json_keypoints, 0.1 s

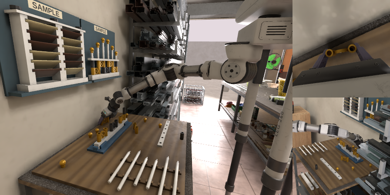R 965 -154 38, 56 -13 -82, -23 -97 0, 81. Base. Camera 448 700 447, 24 -94 -24, -96 -26 4
{"arm": {"points": [897.7, -137.5, 136.5, 976.1, -104.6, 38.0, 952.9, -202.4, 38.2]}, "base": [0.0, 0.0, 0.000]}

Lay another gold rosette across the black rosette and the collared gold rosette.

{"arm": {"points": [897.8, -137.4, 137.2, 975.0, -109.6, 38.7, 954.0, -197.6, 38.9]}, "base": [0.1, 0.0, 0.000]}
